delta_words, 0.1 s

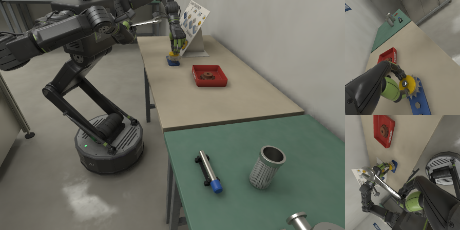R -167 221 892, 9 -15 99, 33 94 11, 1, tips 16 38 125, 25 54 126, 7 54 125, -10 43 55, -22 42 50. L 29 394 1103, 0 100 0, -37 0 93, 30, tips 15 -24 124, 24 -69 126, 7 -70 125, -10 -40 65, -21 -39 59. Base. Camera 1325, 3 61 79, 100 -4 0

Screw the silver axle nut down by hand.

R up 1 tipaway 0 close 1t502512496i496489496m499495498r500500500l500500500 L down 1 ccw 19 open 1t500500500i500499500r500500501l500500500 B500500500
